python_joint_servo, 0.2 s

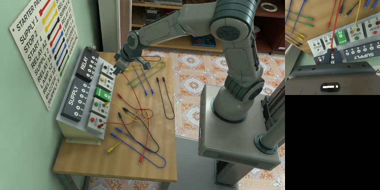R joints -43 29 -54 118 51 25 -36, 582 -24 1000, 43 -8 -90, 17 99 0, 10. Torso joints 536. Base. Camera 366 653 1692, 9 -63 -77, -98 -20 6
arm.servo_j([-0.746, 0.506, -0.942, 2.058, 0.893, 0.443, -0.628])
arm.gripper.move(0.010)
torso.move(0.536)
base.move(0.000, 0.000, 0.000)

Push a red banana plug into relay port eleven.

arm.servo_j([-0.619, 0.628, -0.953, 1.798, 0.773, 0.778, -0.578])
arm.gripper.move(0.000)
